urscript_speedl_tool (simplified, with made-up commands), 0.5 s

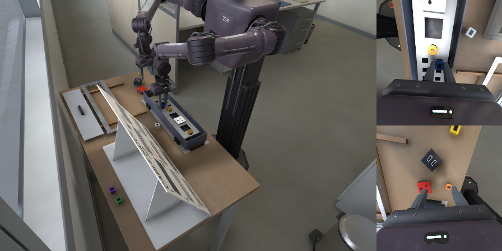R -197 737 1196, 0 100 1, 68 0 73, 62. L -87 754 963, 0 100 0, -84 0 -55, 21. Base. Camera 830, 4 69 73, 100 -6 0

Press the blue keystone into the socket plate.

right: speedl(in_tool([0.000, 0.000, 0.000, 0.00, 0.00, 0.00]), a=5)
right: rq_move(111)
left: speedl(in_tool([-0.001, 0.002, 0.016, 0.00, 0.00, 0.00]), a=5)
left: rq_move(255)
set_base([0.000, 0.000, 0.000])
